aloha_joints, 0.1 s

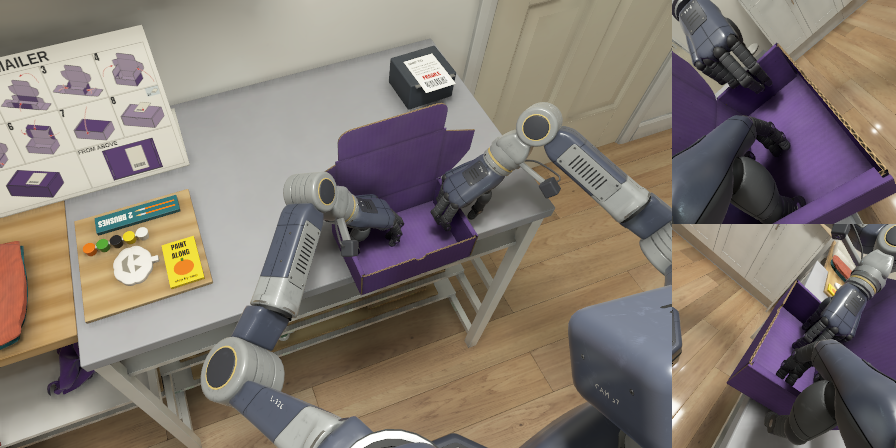R joints 39 65 -64 77 91 -87 -60, 512 -137 853, 3 1 -100, 0 100 1, 40, tips 15 19 125, 23 74 126, 6 74 125, -10 41 74, -22 39 59. L joints 23 64 -65 67 86 -78 -54, 537 31 817, 1 0 -100, -2 100 0, 57, tips 15 -11 125, 24 -84 126, 7 -84 125, -10 -41 66, -21 -40 59. Torso joints 477. Base. Camera 36 272 1715, 53 -17 -83, -34 -94 -2
[0.394, 1.121, -1.135, 1.166, 1.497, -1.354, -0.946, 0.60, 0.015, -0.011, 0.125, 0.024, -0.084, 0.126, 0.007, -0.084, 0.125, -0.010, -0.041, 0.066, -0.021, -0.040, 0.059, 0.687, 1.137, -1.120, 1.341, 1.582, -1.520, -1.043, 0.41, 0.015, 0.019, 0.125, 0.023, 0.074, 0.126, 0.006, 0.074, 0.125, -0.010, 0.041, 0.074, -0.022, 0.039, 0.059, 0.477, 0.000, 0.000, 0.000]

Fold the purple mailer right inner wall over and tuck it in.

[0.399, 1.099, -1.146, 1.157, 1.486, -1.341, -0.962, 0.57, 0.019, -0.013, 0.125, 0.024, -0.082, 0.126, 0.007, -0.084, 0.126, -0.010, -0.040, 0.066, -0.021, -0.040, 0.059, 0.665, 1.235, -1.074, 1.315, 1.654, -1.597, -0.990, 0.42, 0.015, 0.020, 0.125, 0.023, 0.075, 0.126, 0.006, 0.074, 0.126, -0.010, 0.042, 0.077, -0.022, 0.039, 0.059, 0.477, 0.000, 0.000, 0.000]
